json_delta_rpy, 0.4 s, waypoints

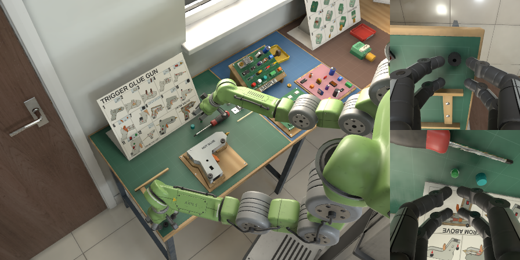R 694 -131 804, 50 4 -87, -8 100 0, 6, tips 18 -11 147, 18 10 146, -18 11 147, -18 -11 147. L 515 339 764, 7 -2 -100, 26 97 0, 29, tips 18 22 146, 18 -22 146, -18 -23 147, -18 23 147. Base. Camera 122 643 2009, 36 -46 -81, -80 -61 0

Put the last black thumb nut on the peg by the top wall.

{"right": {"position": {"x": -0.1, "y": -0.1, "z": 0.4}, "rotation": {"roll": 0.1, "pitch": 0.0, "yaw": 0.0}, "thumb": {"thumb_x": 0.0, "thumb_y": 0.3, "thumb_z": 0.4}, "index": {"index_x": 0.0, "index_y": 0.3, "index_z": 0.1}, "middle": {"middle_x": 0.0, "middle_y": -0.2, "middle_z": 0.6}, "ring": {"ring_x": 0.0, "ring_y": 0.3, "ring_z": -0.1}}, "left": {"position": {"x": -0.2, "y": -0.5, "z": -6.6}, "rotation": {"roll": 0.1, "pitch": -0.1, "yaw": 0.0}, "grip": 0.01, "thumb": {"thumb_x": 0.0, "thumb_y": -9.7, "thumb_z": -1.5}, "index": {"index_x": 0.0, "index_y": 12.9, "index_z": -3.0}, "middle": {"middle_x": 0.0, "middle_y": 13.5, "middle_z": -2.9}, "ring": {"ring_x": 0.0, "ring_y": -12.7, "ring_z": -2.9}}, "base": {"forward": 0.1, "left": 0.0, "turn_left": 0.0}}
